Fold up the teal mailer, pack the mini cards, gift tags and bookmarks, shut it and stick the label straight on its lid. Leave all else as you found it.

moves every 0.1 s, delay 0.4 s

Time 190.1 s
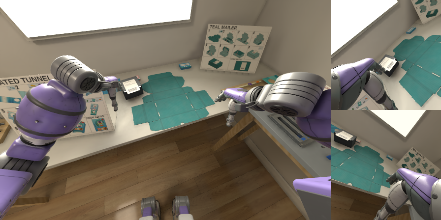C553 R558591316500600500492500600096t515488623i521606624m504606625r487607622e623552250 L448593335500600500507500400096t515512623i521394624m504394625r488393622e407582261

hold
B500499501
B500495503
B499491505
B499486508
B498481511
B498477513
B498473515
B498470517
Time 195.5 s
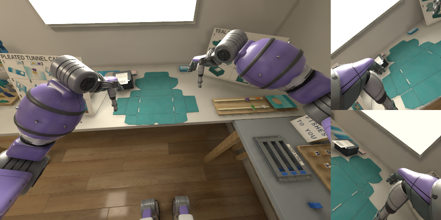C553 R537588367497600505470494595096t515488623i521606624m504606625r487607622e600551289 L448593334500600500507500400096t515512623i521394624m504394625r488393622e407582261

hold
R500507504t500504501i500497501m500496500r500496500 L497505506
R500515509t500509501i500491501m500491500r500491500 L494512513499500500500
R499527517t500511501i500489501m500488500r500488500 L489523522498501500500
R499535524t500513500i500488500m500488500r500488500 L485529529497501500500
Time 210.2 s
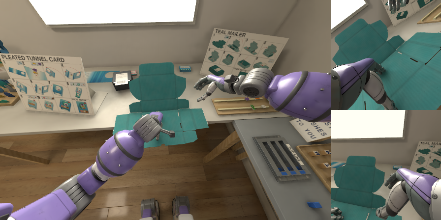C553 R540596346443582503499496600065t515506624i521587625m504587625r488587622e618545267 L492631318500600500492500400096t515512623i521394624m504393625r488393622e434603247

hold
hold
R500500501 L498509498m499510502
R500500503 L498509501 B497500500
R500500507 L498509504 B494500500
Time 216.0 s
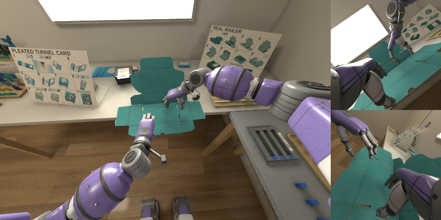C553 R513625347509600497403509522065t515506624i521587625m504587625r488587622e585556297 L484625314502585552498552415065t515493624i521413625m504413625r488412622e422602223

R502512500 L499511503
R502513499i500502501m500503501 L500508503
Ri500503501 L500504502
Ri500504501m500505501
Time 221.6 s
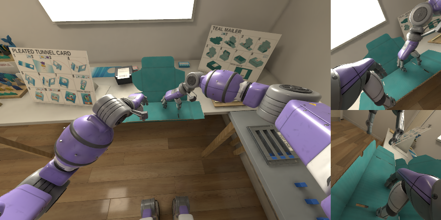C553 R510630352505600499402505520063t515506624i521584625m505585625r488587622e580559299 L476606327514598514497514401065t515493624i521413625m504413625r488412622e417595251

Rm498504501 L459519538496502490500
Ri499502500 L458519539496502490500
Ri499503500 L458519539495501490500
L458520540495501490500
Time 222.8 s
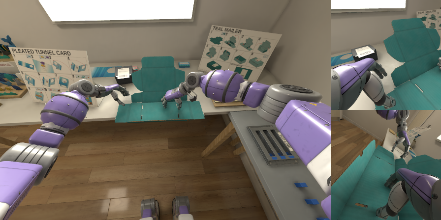C553 R510630352505600500402505520066t515506624i521586626m504588625r488587622e580559299 L441625363546588496492500400065t515493624i521413625m504413625r488412622e412582266

L526486480
L532488491i501501500
Rm499499502 L535494502i501501500
L535501511i501501500
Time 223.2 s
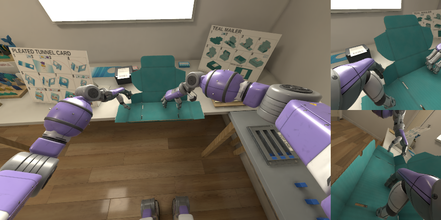C553 R510630352505600500402505520066t515506624i521586626m504588625r488587622e580559299 L451624354547588496492500400065t515493624i521412625m504413625r488412622e411586261

L526505507
Ri500503501m499498503 L509504492
L492500474
L479496462
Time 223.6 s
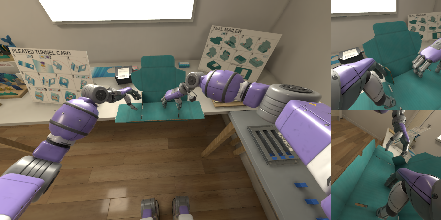C553 R510630352505600500402505520066t515506624i521587625m504588625r488587622e580559299 L464620351547588496492500400065t515493624i521414625m504413625r488412622e413588258

Rm499498502 L469497460i500499500
L460500463
Rm499498502 L459504466
L463507463
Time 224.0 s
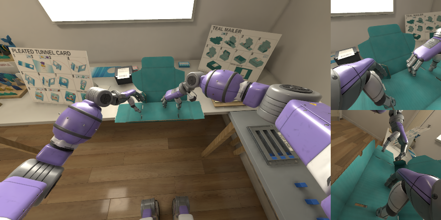C553 R510630352505600500402505520066t515506624i521587626m504588625r488587622e580559299 L466620345547588496492500400064t515493624i521414625m504413625r488412622e414590257

L471510457
Rm499498502 L479512453
L491513455
L505514462
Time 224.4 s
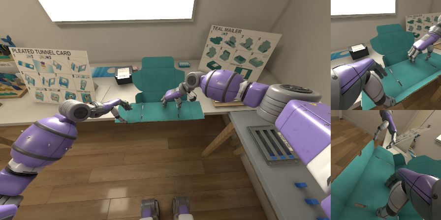C553 R510630352505600500402505520066t515506624i521587626m504588625r488587622e580559299 L450620329547588497492500400065t515493624i521413625m504413625r488412622e400586239

L511511476
Rm499497501 L507506489
hold
hold
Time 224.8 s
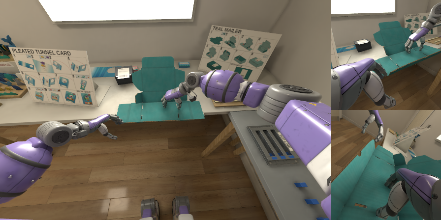C553 R510630352505600500402505520066t515506624i521587626m504588625r488587622e580559299 L443625310547588497492500400065t515493624i521413625m504413625r488412622e391577220

Ri501502499
hold
hold
Rm499497502
L501501501
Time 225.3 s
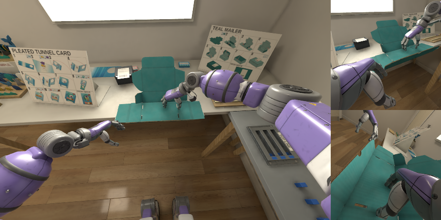C553 R510630352505600500402505520066t515506624i521587626m504587625r488587622e580559299 L446627305547588496492500400065t515493624i521413625m504413625r488412622e391577214

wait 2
Ri500500501
Le494493504
Ri499500501 Le485481510
Rm499497502 Le481472515
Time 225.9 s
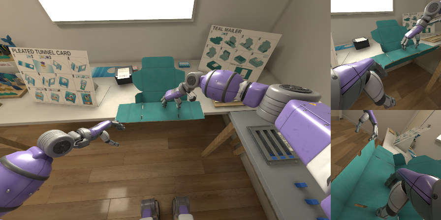C553 R510630352505600500402505520066t515506624i522588625m504587625r488587622e580559299 L446627305547588496492500400065t515493624i521413625m504413625r488412622e392577214

Le482471516
Ri500499500 Le485474516
L500501501e488477515
Le491480514
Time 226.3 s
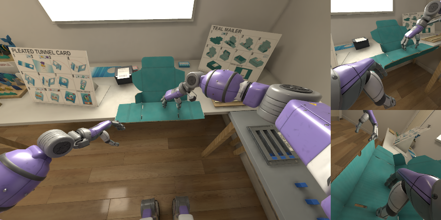C553 R510630352505600500402505520066t515506624i521588626m504587625r488587622e580559299 L446627305547588496492500400065t515493624i521413625m504413625r488412622e389573216

Le492481513
Ri499499500 Le494484512
L503500504e497491511
L511499512e503507512
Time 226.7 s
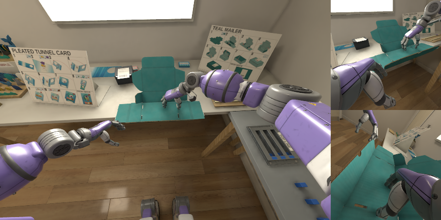C553 R510630352505600500402505520066t515506624i521587626m504587625r488587622e580560299 L446627305547588496492500400065t515493624i521413625m504413625r488412622e382562223

L518497522e509521515
L518494530e511523520
Rm500498501 L516490535
L519489532
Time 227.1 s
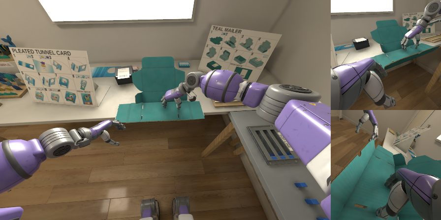C553 R510630352505600500402505520065t515506624i521587626m504586625r488587622e580559299 L447627306547588496492500400065t515493624i521413625m504413625r488412622e380556228

L524489525
Rm500499501 L530492514i500499500
L534495503
Ri500498500 L533500494
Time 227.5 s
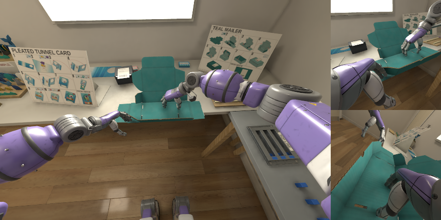C553 R510630352505600500402505520065t515506624i521587625m504586625r488587622e580559299 L454624318547588496492500400064t515493624i521414625m504413625r488412622e384564236

L523503496
L502500513i501499500
L481496526501500500500
L465498519503499501500
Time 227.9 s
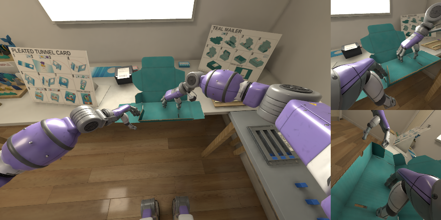C553 R510630352505600500402505520066t515506624i521588625m504587625r488587622e580559299 L466620322547588496492500400065t515493624i520414625m504413625r488412622e391573243

Ri499497500 L457503503506497503500
L455507487509496504500i500501500
L460509479511495505500
L476512480511493507500
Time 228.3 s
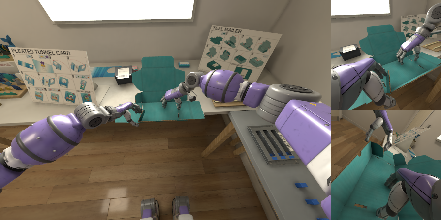C553 R510630352505600500402505520066t515506624i521588625m504587625r488587622e580559299 L465620327547588497492501400065t515493624i521413625m504413625r488412622e393575246

Rm500499502 L492513486511491508500
L503513490512490509500
Ri499496500 L507513492513489510500e528539469
Ri499496501 L508514492513488511500
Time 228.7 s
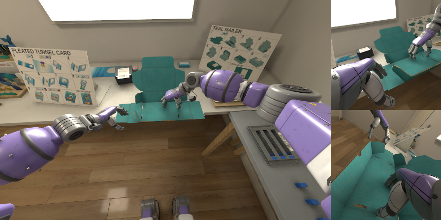C553 R510630352505600500402505520066t515506624i521587625m504587625r488587622e580559299 L447623322540591512498514401065t515493624i521413625m504413625r488412622e385567234

L508513493513488511500
L508514493513488510500
L508514493513489510500
L509515492512489511500
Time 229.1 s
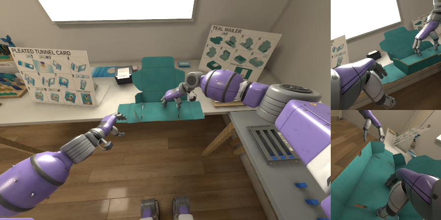C553 R510630352505600500402505520065t515506624i521587625m504587625r488587622e580559299 L447628318525591533509532406065t515493624i521413625m504413625r488412622e392578221

Ri500498500 L508514493512489511500e561522471
L508514493513489511500e560516476
L508515493512489510500e553511484
L508512494510491509500
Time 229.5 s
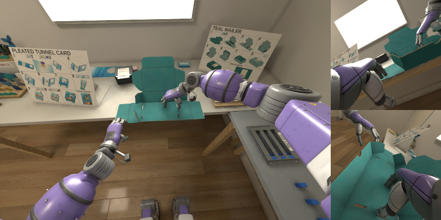C553 R510630352505600500402505520065t515506624i521586626m504587625r488587622e580559299 L450633315505585552518551416065t515493624i521413625m504413625r488412622e412594206

Rm499499501 L506508497508493507500
Ri500498500 L503504499
hold
L500500501
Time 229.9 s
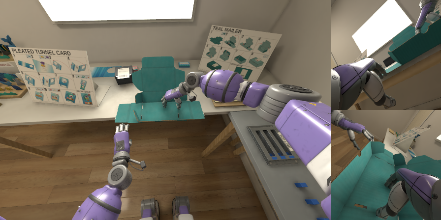C553 R510630352505600500402505521065t515506624i521587626m504587625r488587622e580559299 L452639312484574565523567429065t515493624i521413625m504413625r488412622e436601196

hold
Ri501498500
L500501501
L500510504
L501522509
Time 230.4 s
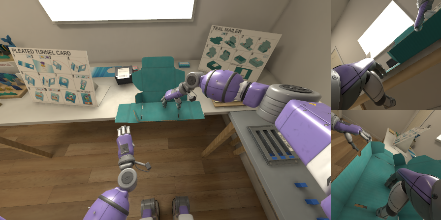C553 R510630352505600500402505520065t515506624i521587625m504587625r488587622e580559299 L453640311478570568522572434065t515493624i521413625m504413625r488412622e441602196

L501526515
L500522520500500500500
L498509520500502499500
L497495516499505498500
L494484510499508496500
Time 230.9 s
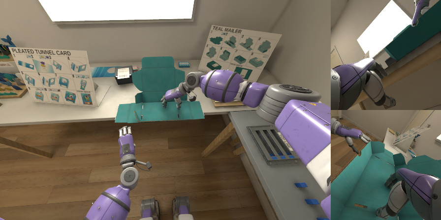C553 R510630352505600500402505521065t515506624i521587625m504587625r488587622e580559299 L453646313477570568522572434065t515493624i521413625m504413625r488412622e441603199

L492477505499510495500
Rm498499502 L494475502497512493500
Ri501498501 L497475501495513492500
L501474501494514490500i500497500
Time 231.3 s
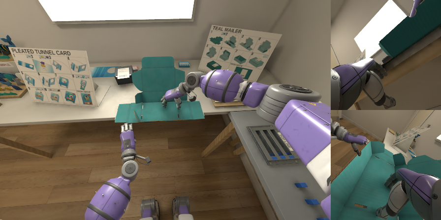C553 R510630352505600500402505521065t515506624i521587625m504587625r488587622e580559299 L452648321482570569521571433064t515493624i521413625m504414625r488412622e440605206

L504476501493514490500i500496500
L506478503491514490500i500495500
L507480503489513490500i500494499
L509483502488512490500
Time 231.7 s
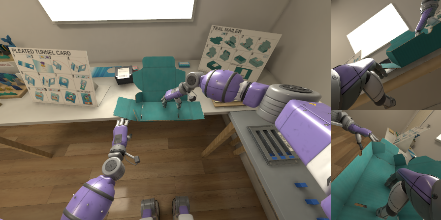C553 R510630352505600500402505521065t515506624i521587625m504587625r488587622e580559299 L451638321501575567516566426063t515493624i521417626m504413625r488412622e430602203

Rm499500501 L511484502487511491500i500495499
L513485504485511493500
Rm500500501 L513487505484510495500
L513490506483509498500i501498500
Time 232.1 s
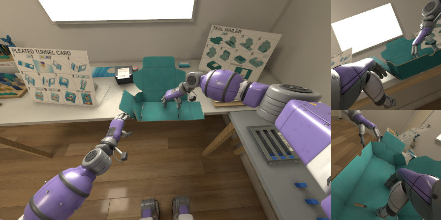C553 R510630352505600500402505521065t515506624i521586626m504587626r488587622e580559299 L455629321525580554509553416064t515493624i521414625m504413625r488412622e407592211

L515491507483508501500
Ri502499499 L517494506484508505500i502499500
L519496505485508507500
L516498503489507506500i502499501
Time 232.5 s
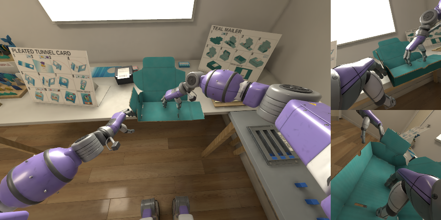C553 R510630352505600500402505521065t515506624i521587626m504587625r488587622e580559299 L460623321539586532501534406066t515493624i520412625m504413625r488412622e392579227

L512500502494504504500i503498501
Ri501501501 L507499499496498503500e505502511
Ri500502501 L506495496495492504500
Rm500503502 L505491494495487505500i503498500
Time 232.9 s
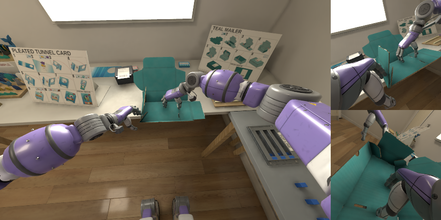C553 R511630352505600500402505521064t515506624i522585625m504585625r488587622e580559299 L466621322534594508489513401065t515493624i520414625m504413625r488412622e390572243

Ri500503501m500504502 L504489493495484506500
L504490491495483507500i503501500
L505491489496483507500i502502500
Ri500503500m500504501 L507493487497483507500
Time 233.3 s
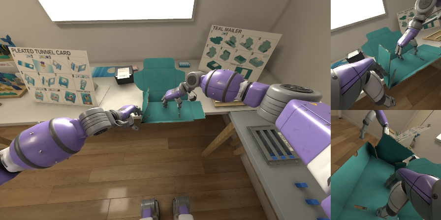C553 R511630352505600500402505521063t515506624i522585625m504585625r488587622e580559299 L468619321528596503495505400066t515493624i521411626m504413625r488412622e392572249

L508495487498483508500i500503500
Ri500504500 L507496488498484507500
L506497490498487506500i499502500
Ri499504500m500504501 L504499494498491504500i499500500
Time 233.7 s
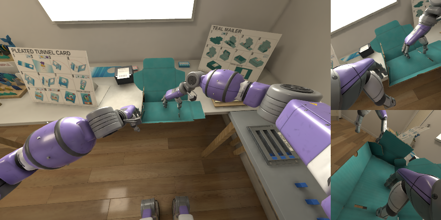C553 R511630352505600500402505521064t515506624i522585626m504586625r488587622e580559299 L469614316517598503519500402066t515493624i523411625m504413625r488412622e398577254

Li498500500
Li499500500
hold
hold
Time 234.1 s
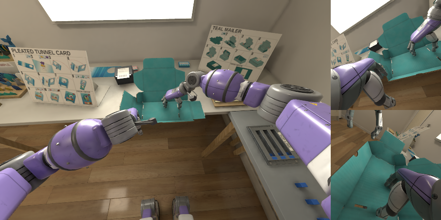C553 R511630352505600500402505521065t515506624i522586625m504586625r488587622e580559299 L471613311507600503538500408065t515493624i522413625m504413625r488412622e408584259

R502508497m501504502 L504499506500504501500
R503502496498501496500 L508496510501508501500
R503492494498503497500 L513493516502513501500e501491513
R503483493498504497500i500499500m502502501 L517491520502516501500
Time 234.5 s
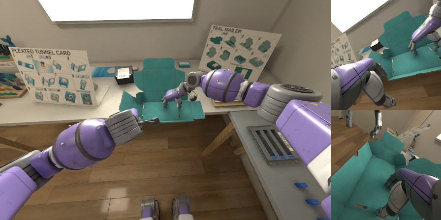C553 R511630352505600500402505521065t515506624i521586625m503587625r488587622e580559299 L471613311507600503540500408065t515493624i521413625m504413625r488412622e410585260

R507479494498508499500i500498500m501499499 L517494524500516502500
R513481494497512501500i500497500m500497498 L515498526499514502500
R520485493496515502500m499497499 L513502528497512501500
R523486493495517502500 L512504529496510501500
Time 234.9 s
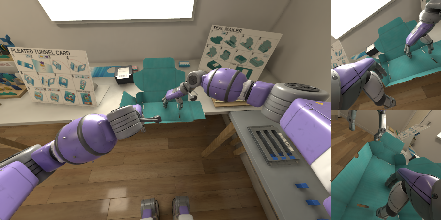C553 R512627350507600498403507523069t515506624i521590625m504591627r488587622e582558298 L475610315505600503527502404065t515493624i521413625m504413625r488412622e411584263

R523488492495518502500e524488487 L512505530496509501500
R523488493495519503500 L512506530497509502500
R523490495495518503500 L511506527497509502500
R522493498495517504500 L509507523497508501500
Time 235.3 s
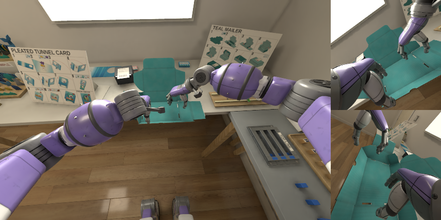C553 R518620347505600493409508540066t515506624i521587625m504588625r488587622e590553295 L481610327503600500508499400065t515493624i521413625m504413625r488412622e414580270

R521499507496517506500 L506507517498505500500
R519506516497517507500 L504509509499503500500
R518509522497517508500 L502510504500502500500e501499501
R517510524497517509500 L501510503500502500500
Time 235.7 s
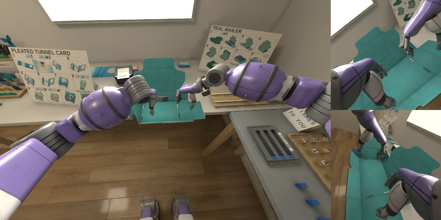C553 R527615345498599485422508562065t515506624i521587625m504587626r488587622e600549289 L486612338500600494494494400065t515493624i521413625m504413625r488412622e420578277

R517511525498517509500 L501510502500502500500
R517512524498517509500 L502511501
R518511524498517509500 L502510502500502500500
R518511523498517509500 L501510503
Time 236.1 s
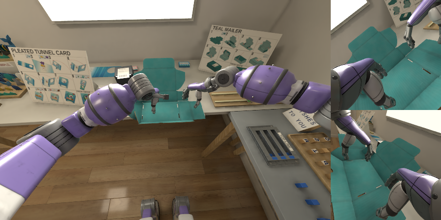C553 R535617351483597483439504579065t515506624i521587625m504587626r488587622e603550286 L487616342499600492490492401065t515493624i521413625m504413625r488412622e423577280

R517511523498516509500 L501510502500502500500
R516510522498516508500 L501512502
R512507516499512506500 L501517501499501500500
R507505510499507503500 L501521501
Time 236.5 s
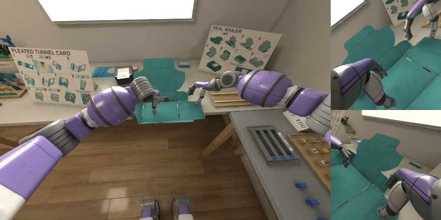C553 R541621362467593485460500592065t515506624i521587625m504587626r488587622e602554285 L488620343499600492487492401065t515493624i521413625m504413625r488412622e423577279

R502503504500503501500 L501521500
Re500497502 L500518500
R501500500500500500500 L500513500
L499514498i500498500
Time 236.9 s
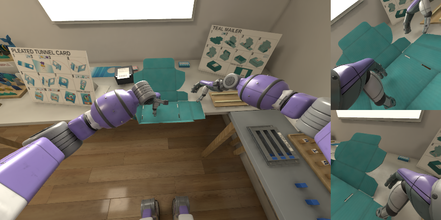C553 R547625370455589490479500598065t515506624i521587625m504587626r488587622e600559285 L488626344499600491485491402065t515493624i521413625m504413625r488412622e424579279

Li500497500m500498501
Lm500497501
R500501501 L499513497i501495501
Lm500496502
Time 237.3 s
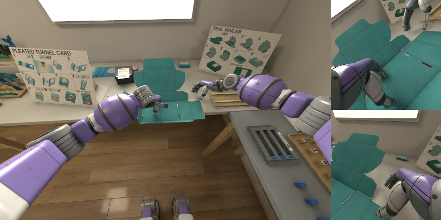C553 R547625371454588491481500598065t515506624i521587625m504587626r488587622e599558286 L489630345500600494485494401063t515493624i521416625m504415625r488413622e425581278

Li501494501m500495502
Li501493501
Lm500494502
R501500503 Li501492500
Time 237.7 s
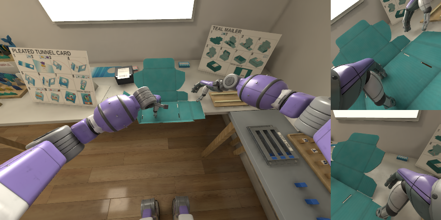C553 R547625371454588491480500598065t515506624i521587625m504587626r488587622e599558286 L489630345500600495485495401062t515493624i520416625m504416624r488413622e425581277

Li502491500m501494501
Lm501493501
Li502491500
Li501490500
R494504502 Lm500493501
R482508503 Li501489499m500492501
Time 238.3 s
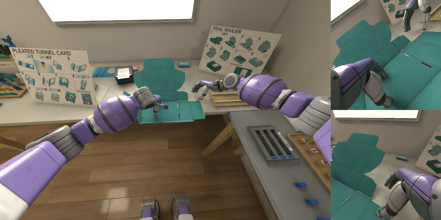C553 R547625371454588491480500598065t515506624i521587625m504587626r488587622e599558287 L489630345500600495485495401063t515493624i521416626m504415625r488413622e425582277

R475509497
R475505486 Li502489499
R481498476
R484490472 Li502488500
R482486474
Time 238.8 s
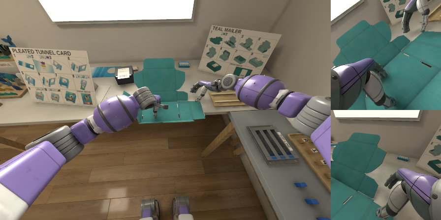C553 R544626371454588491480500598065t515506624i521587625m504587626r488587622e598559288 L489630345500600495485495401064t515493624i521415626m504414625r488413622e425582277

R476485480i501499500 Li502488499m500492502
R470487490e497497505
R465494501 Li502488499
R468501506
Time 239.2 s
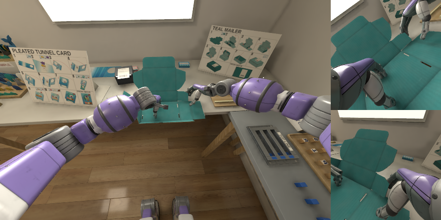C553 R535625362454589491481499598066t515506624i520587625m504587626r488587622e601556286 L489630345500600495485495401064t515493624i521415625m504414625r488413622e425582277

R474507505 Li500497500
R489507493i501501500 Li500498500
R508501474i501501500 Li500499500
R526495462 Li499500500m500491503
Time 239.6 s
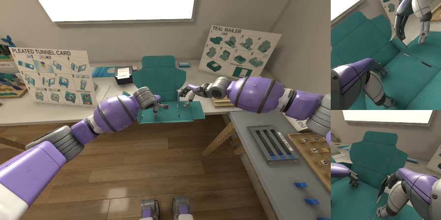C553 R524620357454588491481500598065t515506624i520586625m504587626r488587622e601555286 L489630345500600495485495401068t515493624i522407625m504414624r488413622e425582277

R535495461 Li499501500m500490503
R540499466 Li499502501
R545503471i499500500e530479466 Li499504501
R543507468 Li499504501m501489503
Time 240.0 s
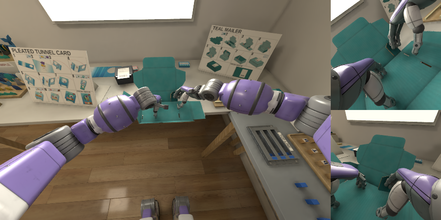C553 R519621352454588491480500598065t515506624i521586625m504587626r488587622e600558286 L489630345500600495485495401067t515493624i522407625m504414625r488413622e425581277

R533509462 Li499505500
R525511455 Li499506500m501488502
R520512451 Li499507500m501487502
R507513457499500500500 Li499507500
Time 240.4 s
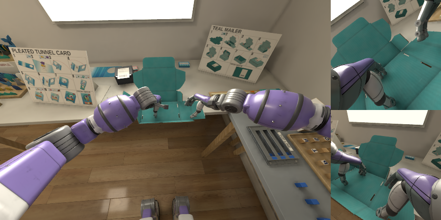C553 R535620337454588491481499598066t515506624i522587625m504587626r488587622e615552271 L489630345500600495485495401067t515493624i522408626m504415625r488413622e425581277

R488513470 Li499507500m501486502
R477509490 Li499507500
R477501513 Lm501486502
R481494528
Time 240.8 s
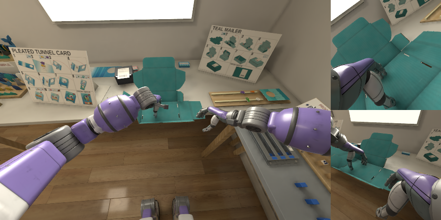C553 R547624319454588491481499598066t515506624i521587625m504587626r488587622e623546255 L489630345500600495485495401066t515493624i521410625m504415625r488413622e425581277

R483489533 Lm501485502
R480487528e489505524
R474486521i501501500e488505524
R470490511 Li500504500m500484502
